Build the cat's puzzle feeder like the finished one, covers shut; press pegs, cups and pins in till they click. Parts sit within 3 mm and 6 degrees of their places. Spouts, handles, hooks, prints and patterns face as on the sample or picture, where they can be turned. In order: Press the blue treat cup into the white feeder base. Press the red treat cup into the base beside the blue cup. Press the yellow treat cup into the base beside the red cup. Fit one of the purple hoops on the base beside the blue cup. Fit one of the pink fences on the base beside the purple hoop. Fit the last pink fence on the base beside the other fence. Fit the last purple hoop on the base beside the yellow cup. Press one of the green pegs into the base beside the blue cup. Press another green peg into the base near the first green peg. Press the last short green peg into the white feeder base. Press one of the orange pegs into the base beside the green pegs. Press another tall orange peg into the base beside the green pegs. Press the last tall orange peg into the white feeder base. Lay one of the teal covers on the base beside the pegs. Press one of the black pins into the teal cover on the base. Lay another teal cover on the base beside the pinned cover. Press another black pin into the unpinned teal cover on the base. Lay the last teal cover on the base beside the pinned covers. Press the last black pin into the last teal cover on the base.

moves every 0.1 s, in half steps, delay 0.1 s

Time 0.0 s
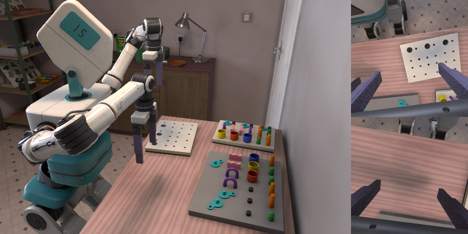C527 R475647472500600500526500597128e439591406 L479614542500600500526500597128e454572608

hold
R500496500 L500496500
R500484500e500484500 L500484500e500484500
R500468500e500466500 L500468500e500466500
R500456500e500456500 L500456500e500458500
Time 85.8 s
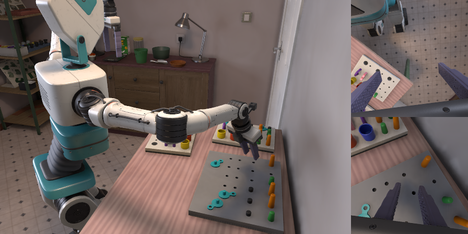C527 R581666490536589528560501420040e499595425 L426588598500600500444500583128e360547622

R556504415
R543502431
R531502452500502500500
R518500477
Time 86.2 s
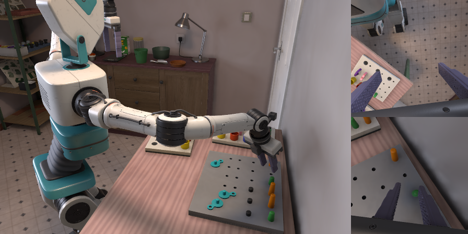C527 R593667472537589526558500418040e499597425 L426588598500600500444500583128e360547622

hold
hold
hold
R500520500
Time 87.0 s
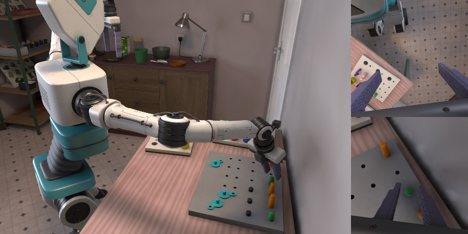C527 R595675470537589526557500418040e501601427 L426588598500600500444500583128e360547622

R500530500
R500516500
hold
hold
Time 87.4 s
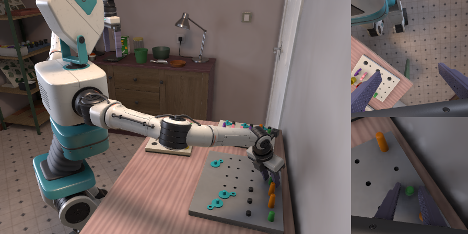C527 R595681470537589526557500418040e501602428 L426588598500600500444500583128e360547622

R500500500500500500460
hold
hold
hold
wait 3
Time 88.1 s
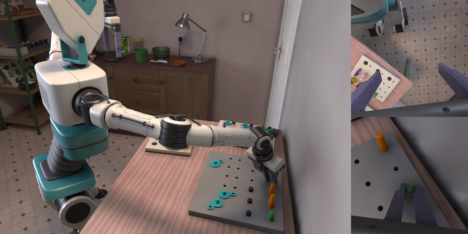C527 R595681470537589526557500418019e501602428 L426588598500600500444500583128e360547622

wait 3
R500478500
R500454500
R497426503e491472490
R494410510e491468490
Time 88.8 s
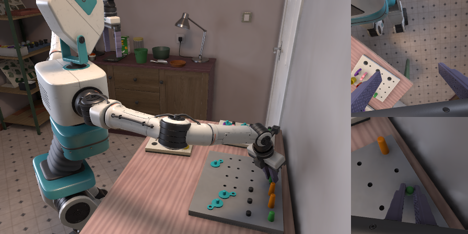C527 R595674470537589526557500418019e500599426 L426588598500600500444500583128e360547622

R476422538e491474490
R456450564500498500500e490484487
R445476581500496500500e496488494
R439492590500496500500
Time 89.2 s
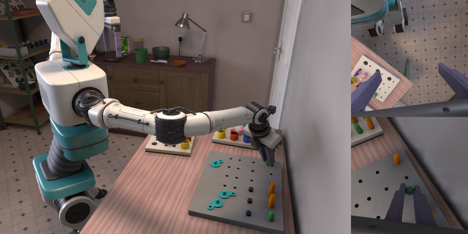C527 R588659480538589526558500418019e498594424 L426588598500600500444500583128e360547622

R439500592500496500500
R439502592502496501500
R439500592501496503500
R439500592499496502500e515484528
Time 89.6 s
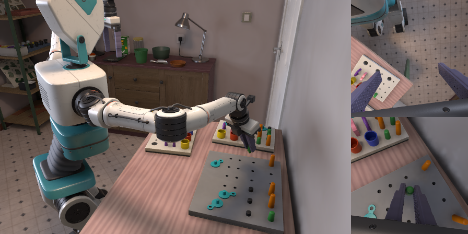C527 R574659500537589527560500420019e500593427 L426588598500600500444500583128e360547622

R439500592500496500500e518480535
R440500592502496501500e518480540
R439502590502496501500
R439500592500494500500
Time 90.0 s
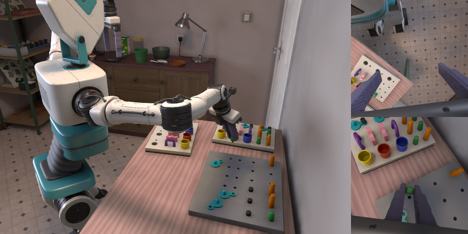C527 R563659518536589528562500421019e503590433 L426588598500600500444500583128e360547622

R439498592
R439500590501496503500
R439500590502496501500e516482567
R440500592502496501500e514482577
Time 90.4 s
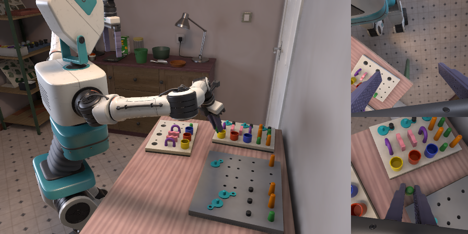C527 R549659538535589529564500423019e507587446 L426588598500600500444500583128e360547622

R440500592500496500500e510484582
R439500592500496500500
R439498590500496500500
R439500590500496500500
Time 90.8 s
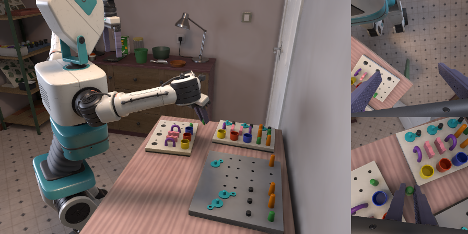C527 R534659561534589530567500425019e510583470 L426588598500600500444500583128e360547622

R439498592502496501500
R439500592502496501500e484496591
R440508588501494498500e478496590
R445520581501494498500
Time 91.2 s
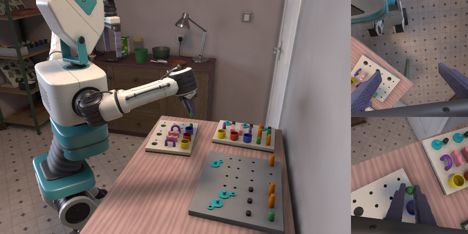C527 R520659581533589531569500427019e506582490 L426588598500600500444500583128e360547622

R463550558
R481576531
R494570510
R499548502
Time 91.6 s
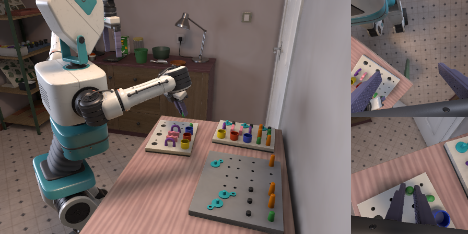C527 R513670592532589531570500429019e504588500 L426588598500600500444500583128e360547622

R500524500
hold
hold
R501506498
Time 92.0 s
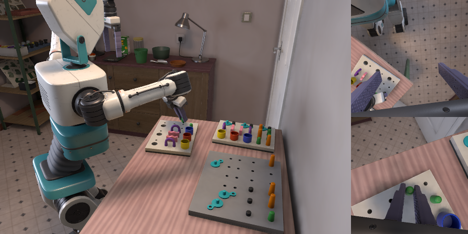C527 R513676592532589532570500429019e504591501 L426588598500600500444500583128e360547622

R501514498
R500518500
R500516500
R500510500
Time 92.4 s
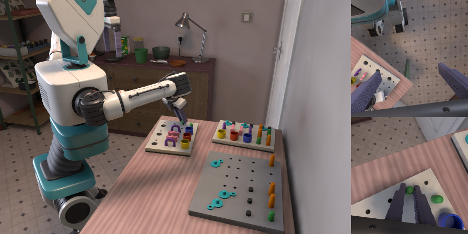C527 R513679592533589532570500429019e504593501 L426588598500600500444500583128e360547622

hold
hold
hold
R499518497498500504500
R500532496496500505500
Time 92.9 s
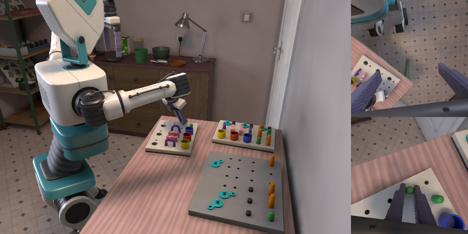C527 R513680592533589532570500429019e504593501 L426588598500600500444500583128e360547622

R499544493494500504500
R497550490492500503500
R498552488
R497548490
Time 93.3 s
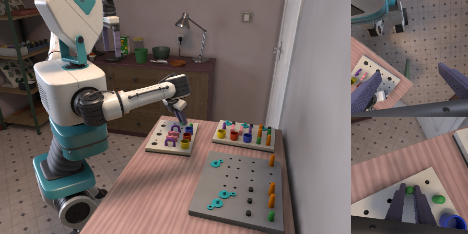C527 R513681592532589532570500429019e504595502 L425588597500600500444500583128e360547622

R498524495497500503500e498502506
R500502500500500500500
R500496500
R500496500501500498500
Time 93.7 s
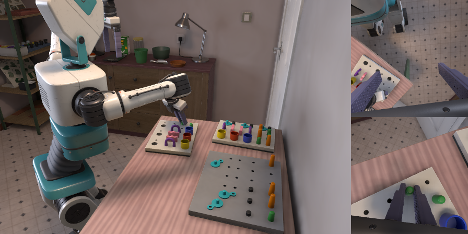C527 R513681592532589532570500429019e504594501 L426589598500600500444500583128e360547622

hold
hold
R500496500500500500512
hold
hold
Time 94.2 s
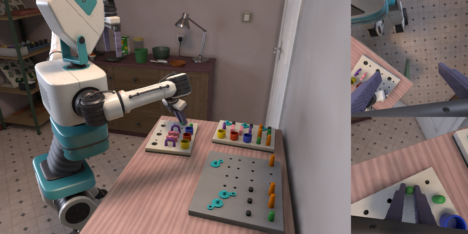C527 R513681592532589532570500429019e504594501 L426588598500600500444500583128e360547622

hold
R500496500
hold
R500498500
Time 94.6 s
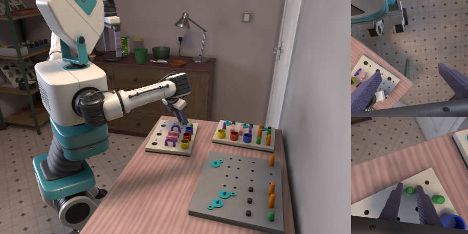C527 R513680592532589532570500429031e504593501 L426588598500600500444500583128e360547622

R500482500
R501460498
R504436491
R507422477
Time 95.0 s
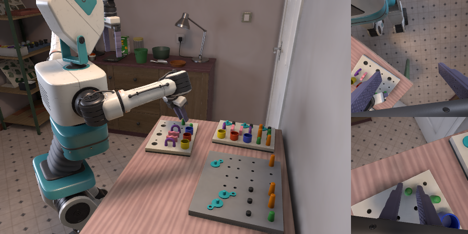C527 R514672591532589532570500429031e505589499 L426588598500600500444500583128e360547622

R519440447500502500500
R533470420500504500509e519472421
R539492406
R539500404499502502500
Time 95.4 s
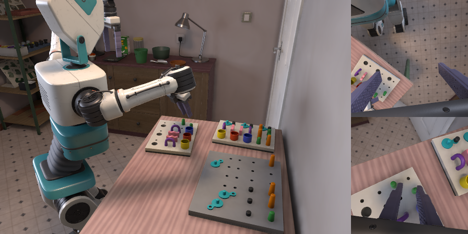C527 R519663578533589532569500428031e507583488 L426588598500600500444500583128e360547622

R539504404497504501500
R539502404
R540504402500504500500e497502402
R540504402
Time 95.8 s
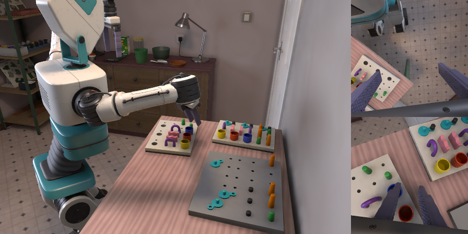C527 R529664554534589531567501426040e510584460 L426588598500600500444500583128e360547622

R539502404498502499500
R539504404497504501500
R539504404
R539504404498502499500e468516415
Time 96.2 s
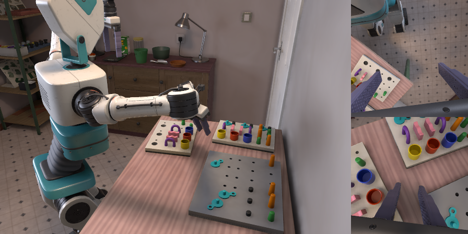C527 R537664533534589530566501425040e505588439 L426588598500600500444500583128e360547622

R539502404498504499500e464518420
R539502404500504500500e458522422
R539504404500504500500e456526428
R541502405
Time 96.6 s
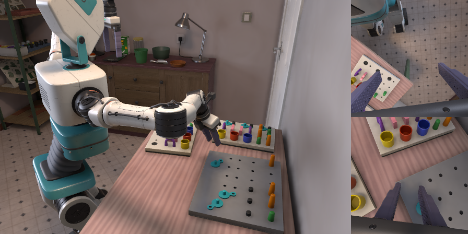C527 R546665511535589530564501423040e496593422 L426588598500600500444500583128e360547622

R539502404497504501500
R539502404
R540504402500504500500
R540504402
